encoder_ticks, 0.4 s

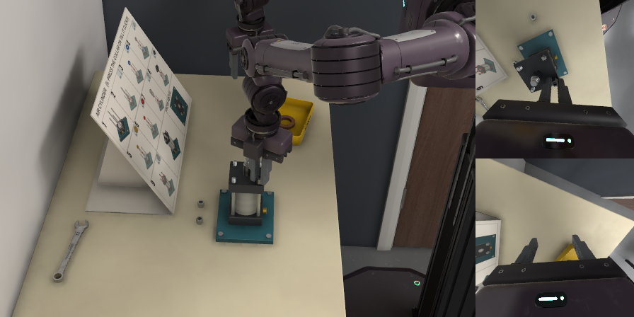R joints 99 52 -128 102 -58 -1 -158, 448 -284 934, 0 0 -100, -91 -42 0, 70. L joints 108 42 -126 116 -63 2 -137, 413 185 996, 0 0 -100, -89 46 0, 12. Torso joints 850. Base. Camera 424 1305 1995, 2 -76 -65, -100 -4 2
3172,2642,592,3205,1384,2038,255,70,3275,2527,610,3364,1335,2067,485,12,850,0,0,2048

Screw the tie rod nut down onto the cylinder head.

3171,2641,592,3204,1385,2038,254,70,3287,2518,592,3363,1351,2073,175,27,851,0,0,2048
